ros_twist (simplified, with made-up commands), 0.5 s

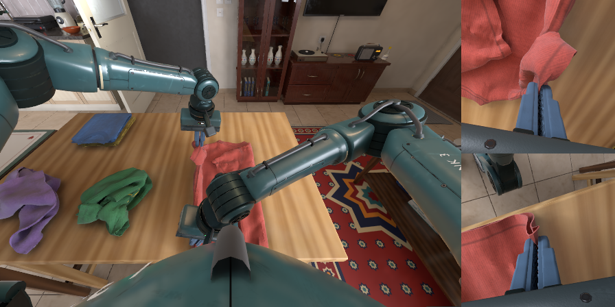R 249 82 853, 0 39 -92, 0 92 39, 3. L 538 104 906, 11 18 -98, -15 97 17, 3. Base. Head 0 45. Camera 111 0 1281, 71 0 -71, 0 -100 0

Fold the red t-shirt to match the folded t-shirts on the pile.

right_twist: {linear: {x: 0.000, y: -0.044, z: 0.003}, angular: {x: 0.29, y: 0.01, z: 0.00}}
right_gripper: {position: 0.001}
left_twist: {linear: {x: -0.001, y: -0.097, z: 0.000}, angular: {x: 0.16, y: -0.01, z: -0.28}}
left_gripper: {position: 0.000}
cmd_vel: {linear: {x: 0.000, y: 0.000}, angular: {z: 0.000}}
head: {pan: 0.00, tilt: 0.00}
